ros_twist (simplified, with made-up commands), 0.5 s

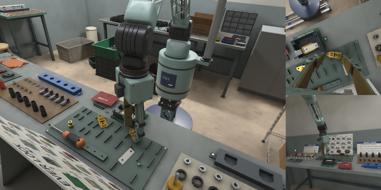R 839 155 904, 0 0 -100, 51 86 0, 80. Base. Camera 1242 420 1386, -72 -41 -56, -52 85 5

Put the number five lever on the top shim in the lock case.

twist: {linear: {x: 0.001, y: 0.000, z: -0.032}, angular: {x: 0.00, y: 0.00, z: 0.00}}
gripper: {position: 0.080}
cmd_vel: {linear: {x: 0.000, y: 0.000}, angular: {z: 0.000}}
